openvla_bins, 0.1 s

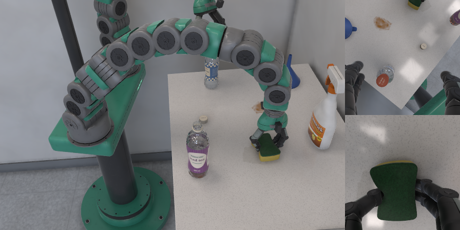R 316 101 1121, 7 75 66, 97 -19 12, 35, tips 0 -33 145, 12 19 146, -12 19 146. L 133 -275 1213, 20 89 40, -77 40 -51, 126, tips 0 75 145, 12 -74 147, -12 -74 147. Camera 861, -6 -74 -66

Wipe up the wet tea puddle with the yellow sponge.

118 130 126 128 128 128 41 128 128 128 128 128 128 128 128 128 128 128 128 128 128 128 255 128 128 128 128 128 128 128 128 128
